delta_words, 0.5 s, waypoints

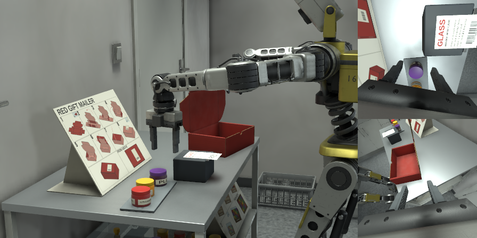R 243 336 2243, -41 67 -62, -83 0 55, 50. L -52 419 1584, 0 100 1, 84 0 -54, 72. Base. Camera 1355, 0 20 98, 100 2 0

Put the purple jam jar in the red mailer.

R down 1 tipaway 0 L left 24 down 17 near 45 cw 1 B500500500
